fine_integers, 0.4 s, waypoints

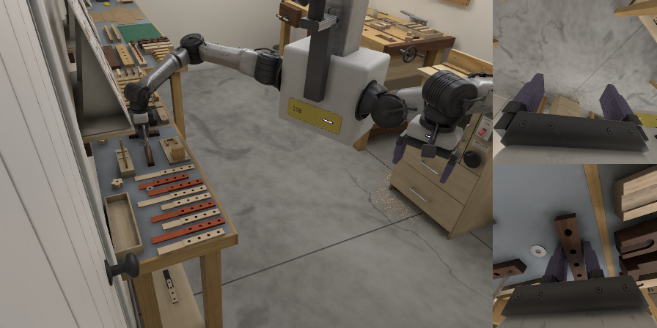R 380 -590 15, 0 0 -100, -59 -81 0, 29. L 322 410 316, 0 0 -100, 0 -100 0, 94. Base. Camera 1080 531 784, -62 -52 -59, -65 76 2
38021,-59003,1504,-29857,9735,34,2889,32229,41018,31616,31412,18,5,9400,0,0,0

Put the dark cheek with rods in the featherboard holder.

38019,-59004,1802,-29913,9640,66,3587,32228,41018,31619,31413,18,5,9400,66,-102,-6
